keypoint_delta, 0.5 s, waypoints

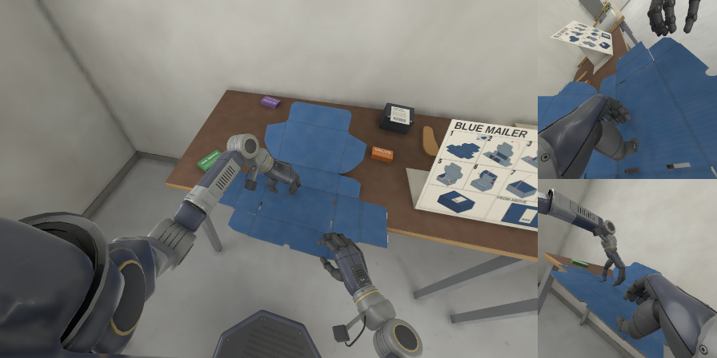R 152 601 218, -36 71 60, -8 -67 74, 36, tips 16 24 124, 21 73 125, 4 77 125, -13 78 122, -27 80 109. L 47 620 438, 3 100 8, -100 2 5, 36, tips 15 -23 124, 21 -73 125, 4 -76 125, -12 -78 122, -28 -80 109. Base. Camera 1438, 0 78 62, 100 0 0

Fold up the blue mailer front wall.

R512548521487488517485460519t499492501i500504501m500501501r500500500l500500500 L508532493490500502510500502t500507501i500496501m500499501r500500500l500500500 B501500500
